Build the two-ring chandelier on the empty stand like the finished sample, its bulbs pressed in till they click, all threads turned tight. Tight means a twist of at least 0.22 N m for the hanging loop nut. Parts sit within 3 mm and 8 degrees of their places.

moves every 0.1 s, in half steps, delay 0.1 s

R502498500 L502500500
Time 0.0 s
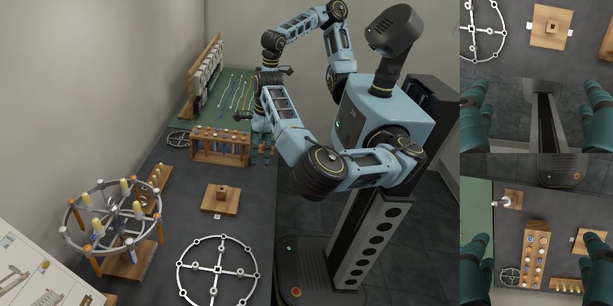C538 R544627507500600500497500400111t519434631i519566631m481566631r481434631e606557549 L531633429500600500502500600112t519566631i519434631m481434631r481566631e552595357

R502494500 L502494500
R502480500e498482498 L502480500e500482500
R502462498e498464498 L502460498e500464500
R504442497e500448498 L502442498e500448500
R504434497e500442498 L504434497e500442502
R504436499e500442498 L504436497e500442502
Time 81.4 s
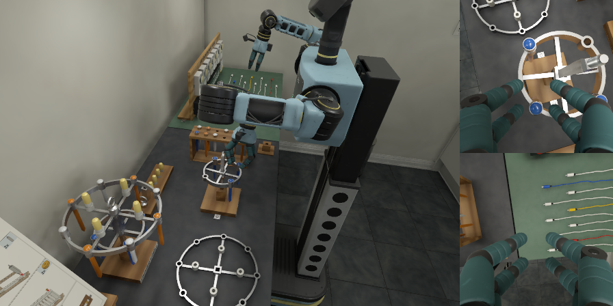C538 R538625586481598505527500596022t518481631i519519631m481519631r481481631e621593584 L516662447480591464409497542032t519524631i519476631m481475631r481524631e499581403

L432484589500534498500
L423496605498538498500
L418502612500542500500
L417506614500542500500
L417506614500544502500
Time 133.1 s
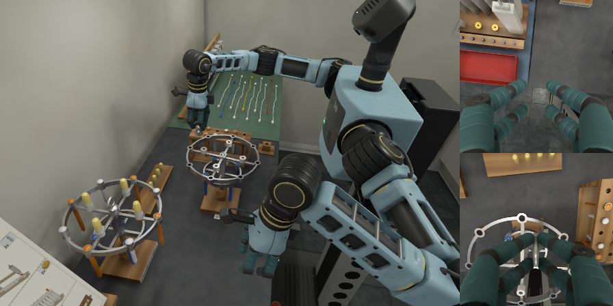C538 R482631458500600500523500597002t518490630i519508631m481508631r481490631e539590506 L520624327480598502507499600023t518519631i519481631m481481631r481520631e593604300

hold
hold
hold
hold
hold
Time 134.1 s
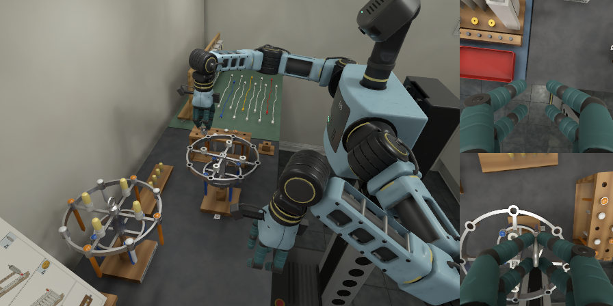C538 R485631460500600500523500597002t518490630i519508631m481508631r481490631e543590509 L522625328480598502507499600023t518519631i519481631m481481631r481520631e597604302

hold
R517502491500494500500
R530506474500486500500
R551510454500474500500
R565514440500468500500
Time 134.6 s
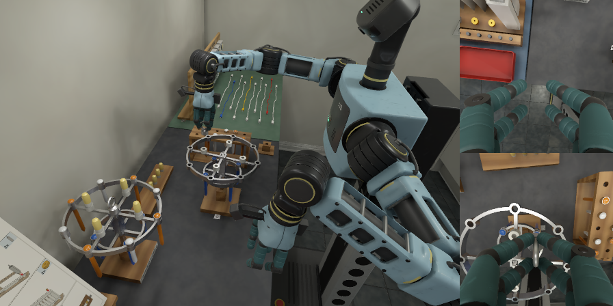C538 R486632458500600500520500598002t518490630i519508631m481508631r481490631e543590509 L522625328480598502507499600023t518519631i519481631m481481631r481520631e597604302

R573516432500462500500
R575516432500462500500
R565514442500468498500
R551510454500476498500
R532506472498486498500
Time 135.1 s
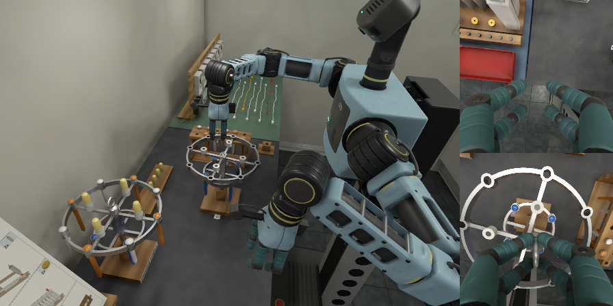C538 R499635446499600500497500600002t518490630i519508631m481508631r481490631e542593508 L522625328480598502507499600023t518519631i519481631m481481631r481520631e597604302

R518502487498492500500
hold
Rt500503499i500493497r500506497
hold
hold
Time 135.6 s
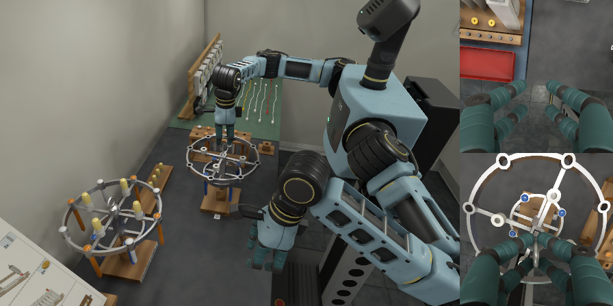C538 R503636442500600500491500600002t518490630i519508631m481508631r481490631e542593507 L522625328480598502507499600023t518519631i519481631m481481631r481520631e597604302

R503508504
R503516504t500502499i500495498m500496498r500504498
R503522504
R503522504
R503522504m500496499
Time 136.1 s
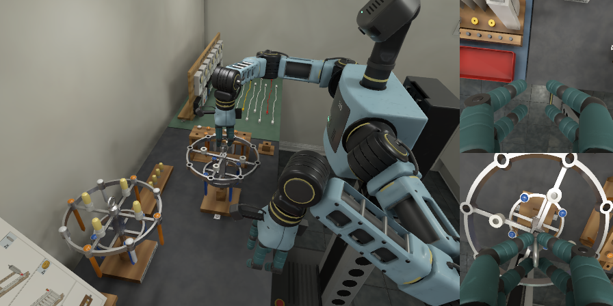C538 R503638442500600500491500600002t518490631i519508631m481508631r481490630e542594508 L522625328480598502507499600023t518519631i519481631m481481631r481520631e597604302

R502520502500500500500
R502516502
hold
hold
hold
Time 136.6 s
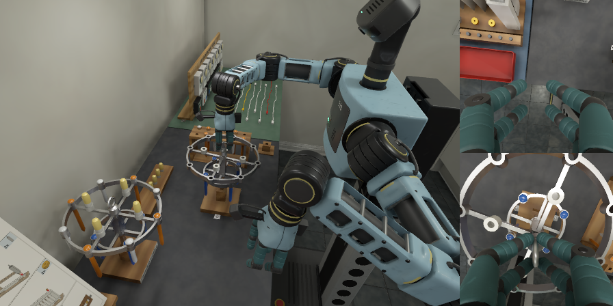C538 R503641442500600500491500600002t518490630i519508631m481508631r481490630e542596508 L522625328480598502507499600023t518519631i519481631m481481631r481520631e597604302

Rt500503499m500495497
R502500502500508498500i500494498m500494497r500505498
R502500502500546498500
R502500500500588498500
R502500502500624500500
R502500502500642500500
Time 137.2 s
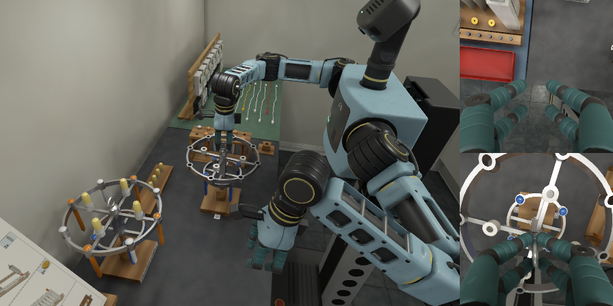C538 R503641442500600500509500600001t518490631i519507631m481508631r481490630e542596508 L522625328480598502507499600023t518519631i519481631m481481631r481520631e597604302

R502500502500648500500
R502500502500650500500
R502500502500650500500
R502500502500650500500
R502500502500652500500
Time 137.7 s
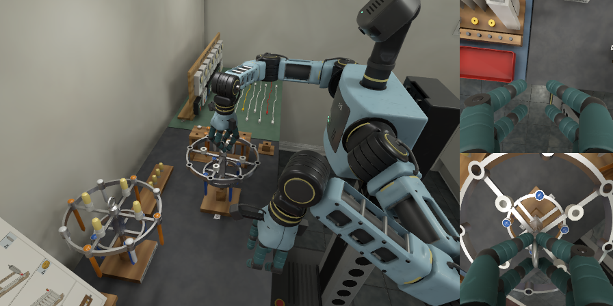C538 R503641442500600500587500549001t518489631i519507631m481508631r481490630e542597508 L522625328480598502507499600023t518519631i519481631m481481631r481520631e597604302

R502500502500652500500
R502500502500652500500
R502500502500650500500
R502500502500650500500
R502500502500644500500i500497499m500496499r500503499
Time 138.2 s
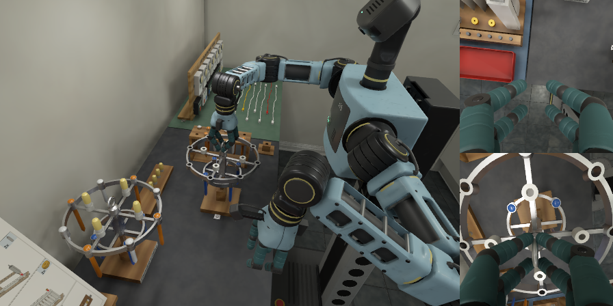C538 R503641442499600500588500452001t518489631i519507631m481508631r481490630e542598507 L522625328480598502507499600023t518519631i519481631m481481631r481520631e597604302

R502500502498606500500t500501500i500499500m500499500r500501500
R502500502498562500500t500499500i500501500m500501500r500499500
Rt500497500i500503500m500503500r500497500
Rt500495500i500505500m500505500r500494500
Rt500491500i500511500m500511500r500492501
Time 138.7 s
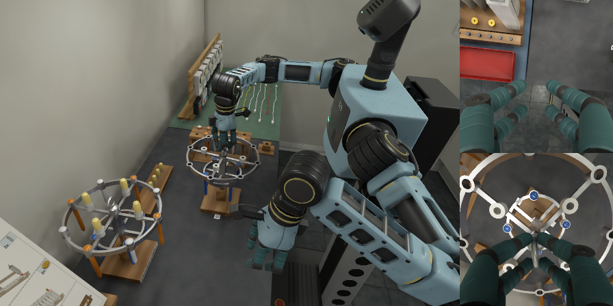C538 R503641442500600500540500408004t518487631i519508631m481510631r481489630e542598507 L522625328480598502507499600023t518519631i519481631m481481631r481520631e597604302

Rt500494500i500510500m500509500r500493501
R502498502500500500500m500506500
Rr500497500
Rr500498500
R502496502
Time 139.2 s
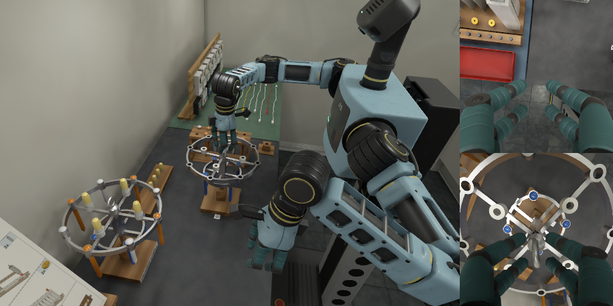C538 R503641442500600500539500408023t518480631i519519631m481520631r481481631e542598507 L522625328480598502507499600023t518519631i519481631m481481631r481520631e597604302

R502484502
R502470502
R502460502
R502460502500494500500t500505500i500495500m500494500r500505500e497466496 Le496500501
R502470502500458500500e498468498
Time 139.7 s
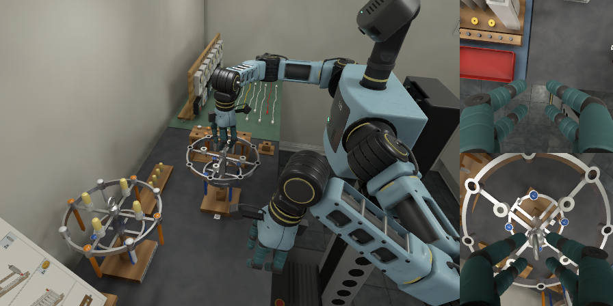C538 R503637442500600500539500408023t518480631i519520631m481520631r481480631e542597507 L522625328480598502507499600023t518519631i519481631m481481631r481520631e597604302

R502482502500416500500
R502492502500382500500t500503499i500496499m500495498r500504499
R502498502500366500500t501500500i500499500m500499500r500500501
R502500502500360500500t500500501r500501500
R504500501500358500500t500500501
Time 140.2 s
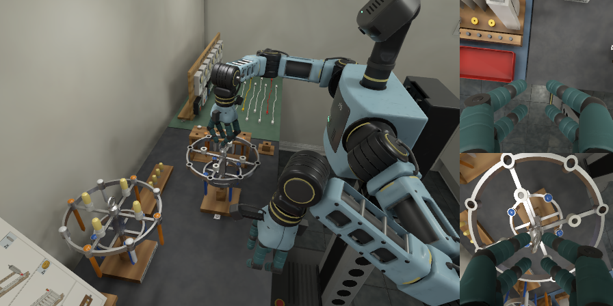C538 R502634442500600500585500447012t519485631i519514631m481514631r481485631e542593507 L522625328480598502507499600023t518519631i519481631m481481631r481520631e597605302

R504498501500356500500
R504498501500356500500
R502498502500356500500
R502500502500356500500
R502500502498358500500
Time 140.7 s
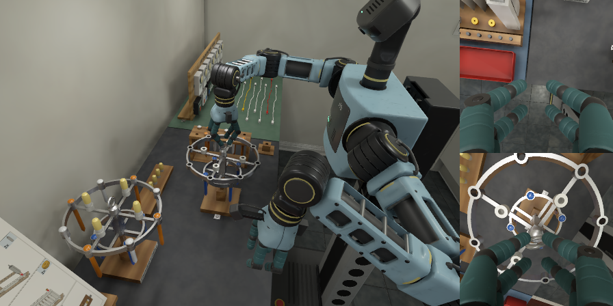C538 R503634442501600500592499539013t519486631i519515631m481514631r481486631e542592507 L522625328480598502507499600023t518519631i519481631m481481631r481520631e597605302

R502500502498358500500
R502498502498358500500
R502498502500356502500
R502498502500356502500
R502498502500356500500
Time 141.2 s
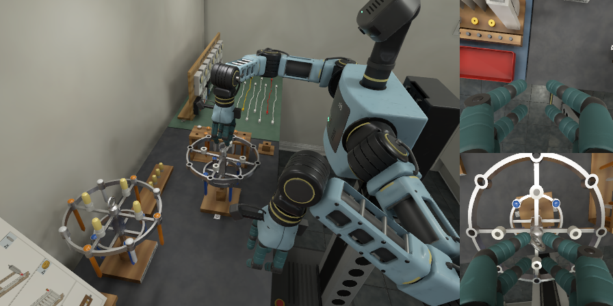C538 R503634442501600500521500598013t519486631i519515631m481514631r481486631e542592507 L522625328480598502507499600023t518519631i519481631m481481631r481520631e597605302

R502500502500356500500
R502500502498356500500
R502500502498358500500
R503498504498358500500
R502498502500358500500
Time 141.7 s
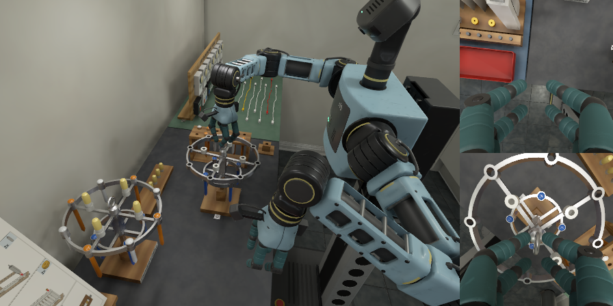C538 R502635442500600500431500573013t519486631i519515631m481514631r481486631e542592507 L522625328480598502507499600023t518519631i519481631m481481631r481520631e597605302

R502498502500364500500
R502500502500398500500
hold
hold
R504498501500492500500
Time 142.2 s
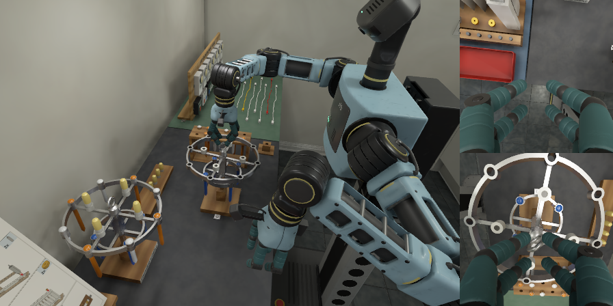C538 R502635442500600500400500510013t519486631i519515631m481514631r481486631e542592507 L522625328480598502507499600023t518519631i519481631m481481631r481520631e597605302

hold
hold
Rt500506500i500495500m500495500r500504500
R502500502498498500500
R502514502498484500500t500506499m500495499r500504500
R504526501498468500500t500506499i500495500m500494500r500504500
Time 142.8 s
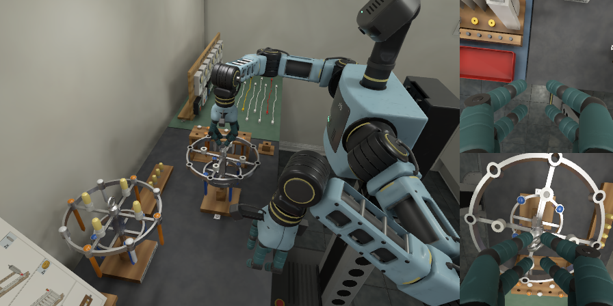C538 R503634442500600500400500508005t519490632i519512631m481511631r481488631e542592507 L522625328480598502507499600023t518519631i519481631m481481631r481520631e597605302

R505536503500456500500t500505500i500495500m500495500r500504500
R503534504500460502500i500495500m500495500r500504500
R503526504500508500500m500497500r500505500
R502514502500568500500t500504498i500495498m500495498r500504498
R502504502500616500500i500494498m500494498r500505498
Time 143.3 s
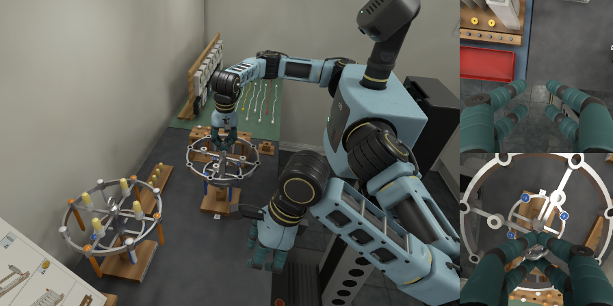C538 R503640442500600500401500488000t519494632i519508632m481506632r481492631e542594507 L522625328480598502507499600023t518519631i519481631m481481631r481520631e597605302

R502500502500642500500i500494497
R502498502500650500500t500504498i500493497m500494497r500505498
R502498502500652500500m500494497
R502498502500654500500
R502498502500654502500i500494498
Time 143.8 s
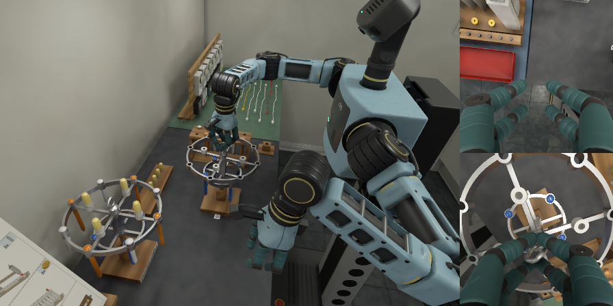C538 R503641442500600500427500568000t519495631i519507632m481505631r481493631e542595507 L522625328480598502507499600023t518519631i519481631m481481631r481520631e597605302

R502500502500654500500
R504500501500654500500t500503499m500495498r500504498
R504500501500654500500t500503498i500495497
R504500501500652500500
R502500502500652500500t500503498
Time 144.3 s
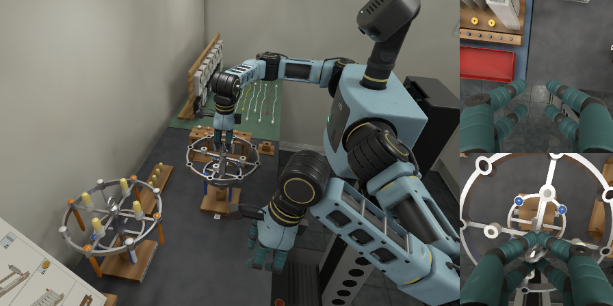C538 R503641442500600500521500598000t519495631i519507632m481505631r481493631e542595507 L522625328480598502507499600023t518519631i519481631m481481631r481520631e597605302

R502498502500652500500e499510496
R502498502500654500500
R502498502500654500500i500496498m500496498
R502498502500654500500t500502499r500504498
R502500502500654500500
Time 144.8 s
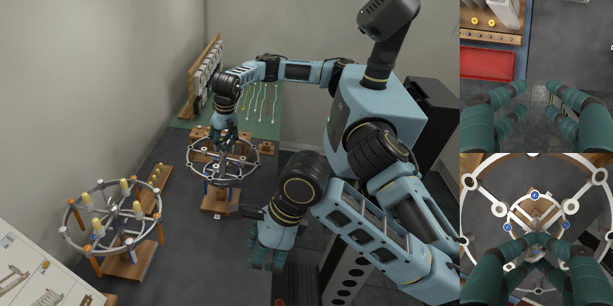C538 R503641442500600500594500533000t519495631i519507631m481505631r481493631e542597507 L522625328480598502507499600023t518519631i519481631m481481631r481520631e597605302

R504500501500654500500r500503498
R504500501500654500500
R502498502500654500500
R502498502500646500500m500496498
R502498502500608500500
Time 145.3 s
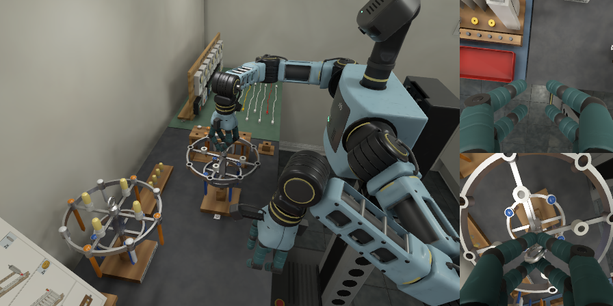C538 R503641442500600500577500436000t519494631i519507631m481505631r481492630e542598507 L522625328480598502507499600023t518519631i519481631m481481631r481520631e597605302

hold
Ri500497499
Rt500502499
hold
Ri500497498
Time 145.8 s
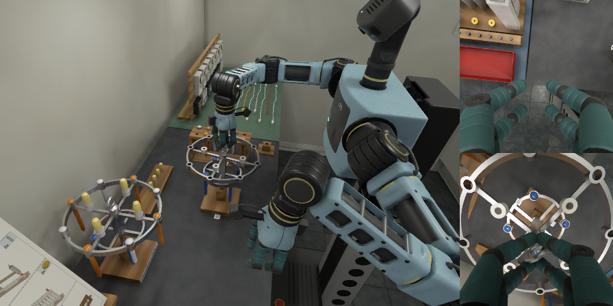C538 R503641442500600500539500408000t519494631i519507631m481505631r481492630e542599507 L522625328480598502507499600023t518519631i519481631m481481631r481520631e597605302

R502496502500498500500m500497498
R502478502500484500500
R502458502500464500500e498462500
R502458502500426500500
R502472502500390500500r500503499
R502488502500364498500
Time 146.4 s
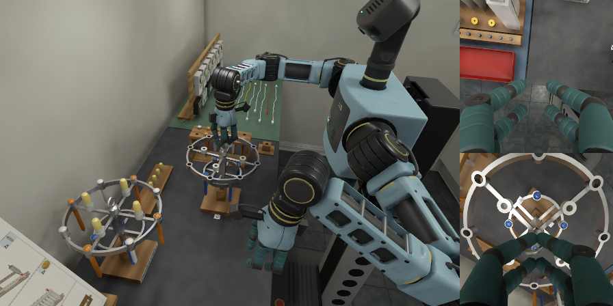C538 R503636442500600500553500415000t519494631i519507630m481506630r481493630e542595507 L522625328480598502507499600023t518519631i519481631m481481631r481520631e597605302

R502496502500352500500
R504498501500348500500
R504498501500348500500
R504498501500346500500
R502500502500346500500
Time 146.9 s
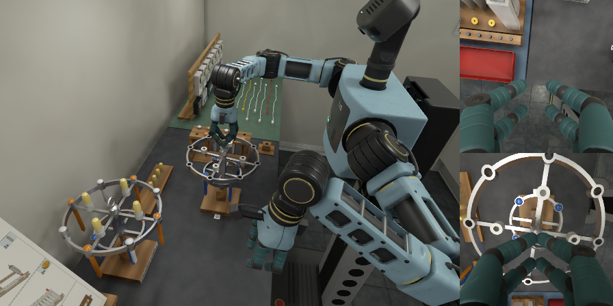C538 R503635442500600500600500494000t519494631i519507630m481506630r481492630e542593507 L522625328480598502507499600023t518519631i519481631m481481631r481520631e597605302

R502500502500346500500
R503500504500346500500
R503498504500346500500
R502498502498346500500
R502498502498346500500
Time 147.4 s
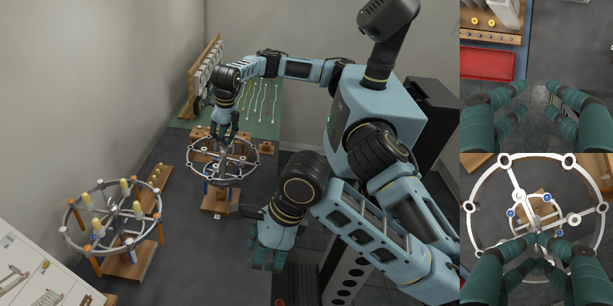C538 R503635442500600501556499583000t519494631i519507630m481506630r481492630e542592507 L522625328480598502507499600023t518519631i519481631m481481631r481520631e597605302

R502500502498352500500
R502512502500376500500
R502524502500404500500
R502532502500428500500
R502534502500450500500
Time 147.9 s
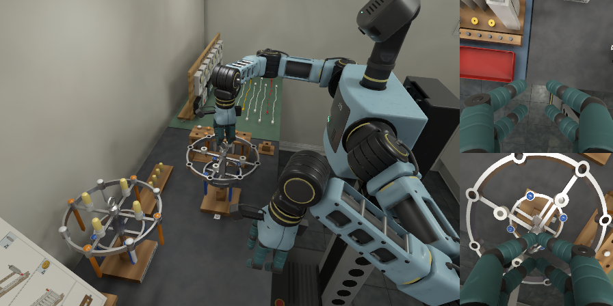C538 R503636442500600500468500595000t519494631i519507630m481506630r481492630e542593507 L522625328480598502507499600023t518519631i519481631m481481631r481520631e597605302

R503524504500506500500
R502514502500570500500
R502504502500620502500
R502500502500644502500
R502500502500652500500
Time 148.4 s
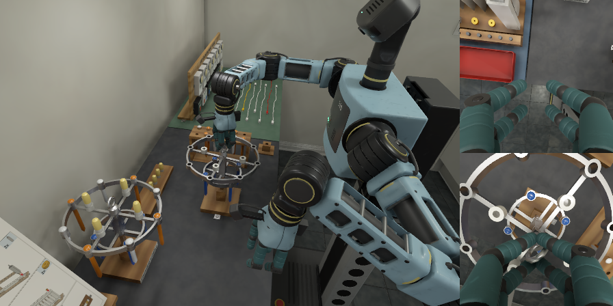C538 R503641442500600500478500598000t519494631i519507630m481506630r481493630e542595507 L522625328480598502507499600023t518519631i519481631m481481631r481520631e597605302

R502500502500654500500
R502500502500654500500
R504500501500654500500
R504500501500656500500
R504500501500656500500
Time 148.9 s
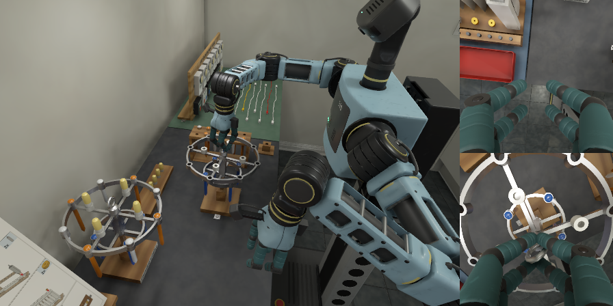C538 R503641442500600500572500570000t519494631i519507630m481506630r481493630e542596507 L522625328480598502507499600023t518519631i519481631m481481631r481520631e597605302

R502500502500656500500
R502500502500656500500
R502500502500656500500
R502500502500656500500
R502500502500654500500
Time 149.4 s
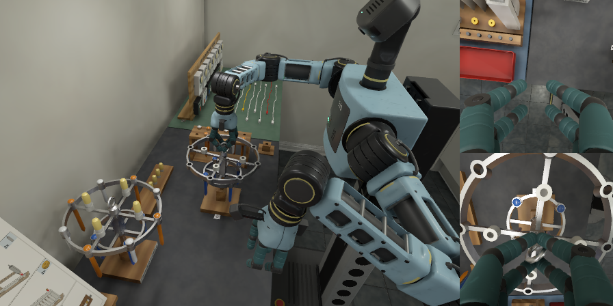C538 R503641442500600500596500473000t519494631i519507630m481506630r481493630e542596507 L522625328480598502507499600023t518519631i519481631m481481631r481520631e597605302

R502498502500648500500t500501499e499510496
R502498502500608500500
R502500502500564500500
hold
Ri500498499
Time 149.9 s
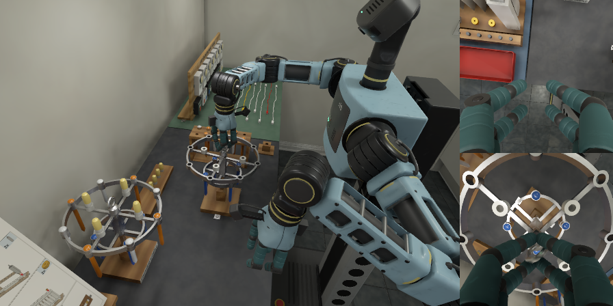C538 R503641442500600500542500409000t519494630i519507630m481506630r481493630e542598507 L522625328480598502507499600023t518519631i519481631m481481631r481520631e597605302

hold
hold
R504476501500484500500
R504458501500462500500
R502456502500424500500i500497499
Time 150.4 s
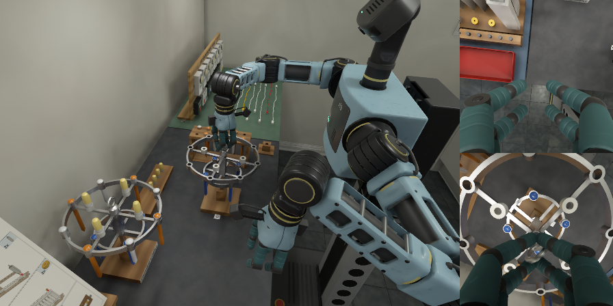C538 R503641442500600500540500408000t519494630i519507630m481506630r481493630e542598507 L522625328480598502507499600023t518519631i519481631m481481631r481520631e597605302

R502472502500390500500t500502499
R502486502500364500500
R502496502500352500500
R503498504500348500500
R503500504500346500500
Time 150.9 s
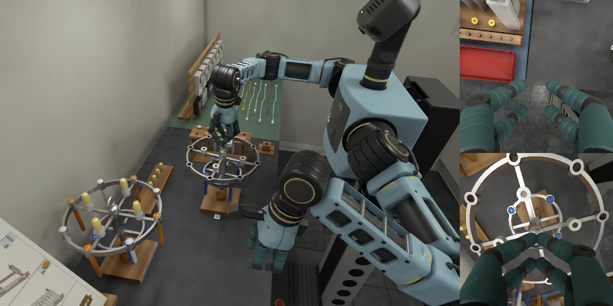C538 R503635442501600500589500455000t519494630i519507630m481506630r481493630e542595506 L522625328480598502507499600023t518519631i519481631m481481631r481520631e597605302

R502498502500346500500
R502498502500346500500
R502498502498346500500
R502498502498346500500
R504500501498346500500
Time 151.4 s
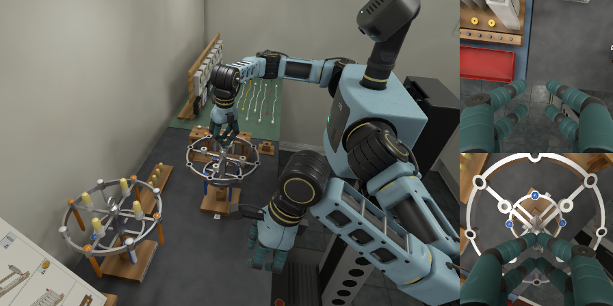C538 R503635442501600501584499554000t519494630i519507630m481506630r481493630e542594506 L522625328480598502507499600023t518519631i519481631m481481631r481520631e597605302

R504500501500346502500
R504500501500346502500
R502500502500350500500
R502512502500374500500
R502524502500404500500
